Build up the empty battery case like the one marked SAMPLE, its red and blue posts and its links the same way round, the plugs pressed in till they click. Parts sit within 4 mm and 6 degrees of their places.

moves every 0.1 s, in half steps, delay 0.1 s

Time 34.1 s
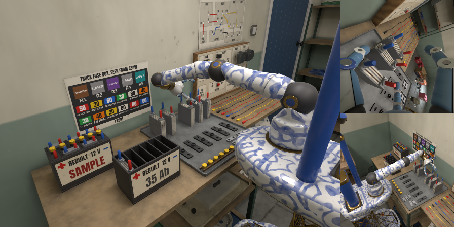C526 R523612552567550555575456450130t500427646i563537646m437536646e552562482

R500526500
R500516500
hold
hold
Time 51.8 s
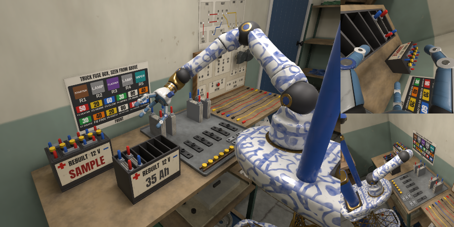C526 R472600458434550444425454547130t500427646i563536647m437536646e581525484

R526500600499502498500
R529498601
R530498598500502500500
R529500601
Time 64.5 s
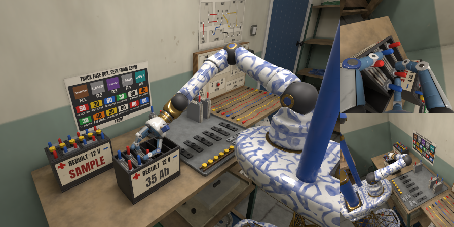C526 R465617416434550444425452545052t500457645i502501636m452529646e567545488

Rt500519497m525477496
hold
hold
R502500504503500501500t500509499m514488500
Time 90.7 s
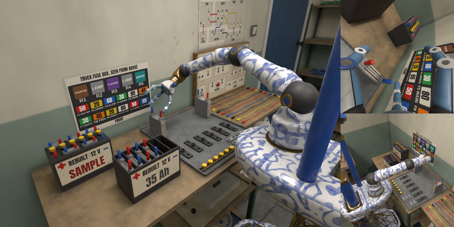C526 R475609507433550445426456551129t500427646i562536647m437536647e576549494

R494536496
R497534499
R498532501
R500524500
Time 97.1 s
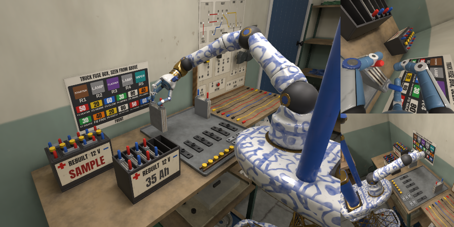C526 R476593488432550446426454550051t500456645i500500635m452528645e585528488

R512442415
R513450413502496499500m528477495
R510458407
R508466404502496499500
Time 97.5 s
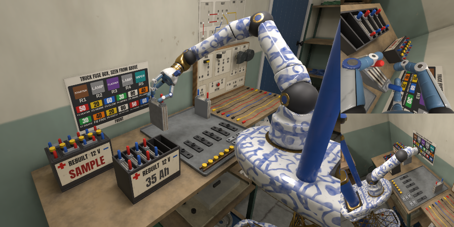C526 R479582470432550446426453549051t500456645i500500635m452528645e591515480

R509474405
R507482406502496499500
R505486412
R504490419502496499500
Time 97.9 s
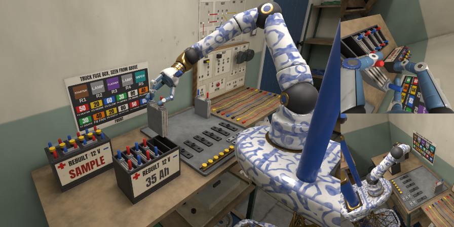C526 R479577449433550445426453547051t500456645i500500635m452529646e593507473

R507492433
R505492445
R504492461504498498500
R504494474
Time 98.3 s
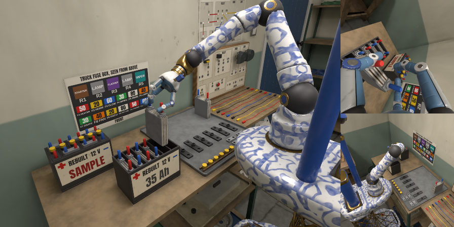C526 R480576433434550444425453546051t500456645i500500635m452529645e592505470

R504494485
R505494491
hold
hold
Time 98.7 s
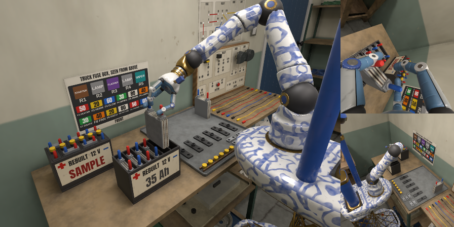C526 R480577429434551444425453546051t500456645i500500635m452529645e592504469

hold
hold
R504498500
R505502502
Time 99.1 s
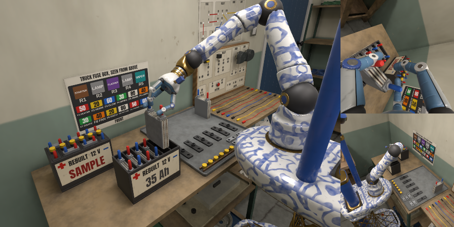C526 R480577429434551444425453546051t500456645i500500635m452529645e592504469

R505508502
R505512502i499500499m528478495
R506514499502498499500
R506512499
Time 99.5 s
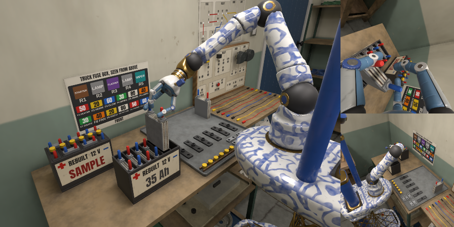C526 R480579429434551444425453546051t500456645i500500635m452529645e591506471

R504508500
R503504501
hold
R504496500
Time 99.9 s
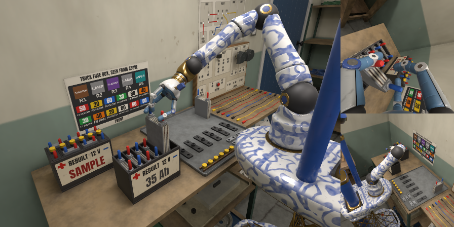C526 R480583429435550443424453545051t500456645i499500634m453529645e590509474

hold
hold
R503518501
R503546501
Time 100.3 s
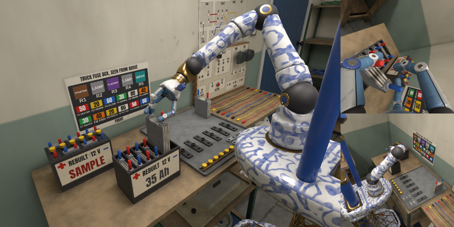C526 R481583429435551443424453545051t500457645i499500634m453529645e590509474

R502568504
R504578505
R505584502
R503582501
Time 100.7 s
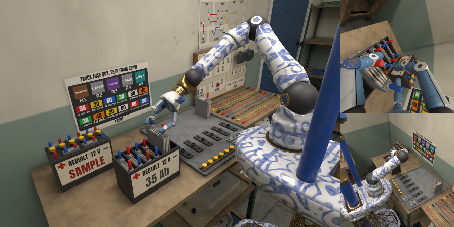C526 R480595429435550443424453545051t500457645i499500634m453529645e587522484

R503570501
R505554502m529481495
R505536502
R503522503
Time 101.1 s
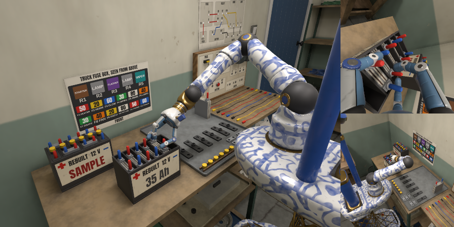C526 R480613429435550443424453545051t500457645i499500634m453529645e583538493

R503508503504500500500
hold
Rt500520495m527477496
hold
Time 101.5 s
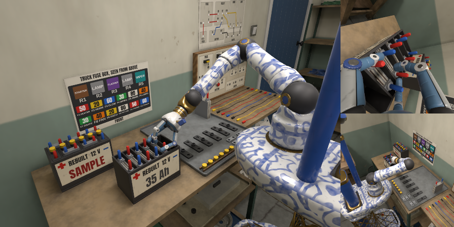C526 R481618428435550443424453545049t500459645i499500634m455532645e583542494

R502502504503500501500t500515497m521484498
R502500504t500505499m507494501
R500496504t500499500m500500501
R500494504t500498500i501501500m500499500
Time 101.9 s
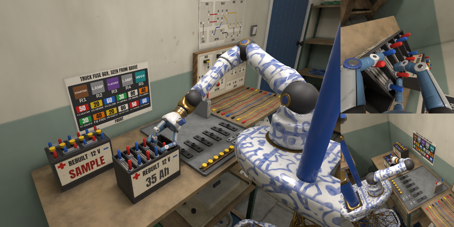C526 R481618429435549442424454546051t500459645i499500634m453534645e583543494

R501492502t500498500i502501500m501499500
R503492503t500499500i503502501m500499500
R503490503t500496501i509505504m497501501
R501486502t500489501i524514509m490502501
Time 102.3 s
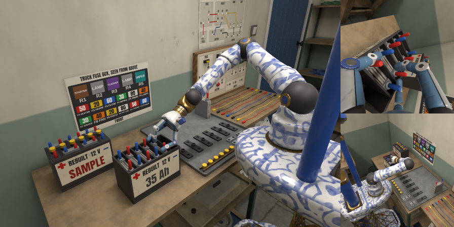C526 R481617429435550443425452545055t500454645i501501635m451534645e583541494

R500486500t500481501i536521511m484504501
R502490499t500475500i542524509m480505500
R502496499t500487500i535520504m489503500
Rt500498500i523513501m498500500
